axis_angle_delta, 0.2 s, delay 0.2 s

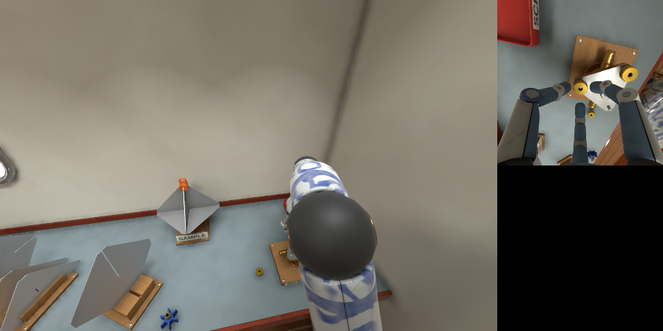R 497 70 122, 0 -1 -100, -100 -2 0, 35, tips 0 -25 147, 22 13 147, -22 13 147. Base. Camera 28 165 668, 83 13 -54, 16 -99 0

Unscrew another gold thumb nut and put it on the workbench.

position: -0.1 -0.1 -1.8; gripper: 0.8; thumb: 0.0 1.0 0.0; index: -0.8 -0.5 0.0; middle: 0.8 -0.5 0.1
